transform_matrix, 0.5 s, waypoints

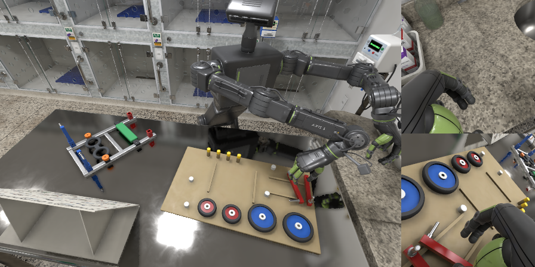R 540 16 89, 1 3 -100, -24 -97 -3, 37, tips 15 21 124, 24 73 126, 7 73 125, -9 40 66, -21 39 60. L 574 281 157, 18 -37 -91, -50 -84 24, 38, tips 15 -20 125, 23 -73 125, 7 -73 126, -10 -40 66, -21 -39 59. Base. Camera 834 -475 725, -69 22 -69, 30 95 1
right matrix: 0.970 -0.245 0.005 0.540 -0.245 -0.969 0.028 0.016 -0.002 -0.029 -1.000 0.089; gripper: 0.037; thumb: 0.015 0.021 0.124; index: 0.024 0.073 0.126; middle: 0.007 0.073 0.125; ring: -0.009 0.040 0.066; little: -0.021 0.039 0.060
left matrix: 0.849 -0.496 0.181 0.574 -0.410 -0.835 -0.366 0.281 0.333 0.236 -0.913 0.157; gripper: 0.038; thumb: 0.015 -0.020 0.125; index: 0.023 -0.073 0.125; middle: 0.007 -0.073 0.126; ring: -0.010 -0.040 0.066; little: -0.021 -0.039 0.059
base: 0.000 0.000 0.000

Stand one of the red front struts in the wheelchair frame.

right matrix: 0.964 -0.265 0.005 0.533 -0.265 -0.964 0.033 0.000 -0.004 -0.033 -0.999 0.089; thumb: 0.015 0.020 0.124; middle: 0.006 0.073 0.126; ring: -0.010 0.040 0.066; little: -0.021 0.039 0.059
left matrix: 0.849 -0.496 0.181 0.573 -0.410 -0.835 -0.366 0.281 0.333 0.237 -0.913 0.157
base: 0.005 0.003 0.017
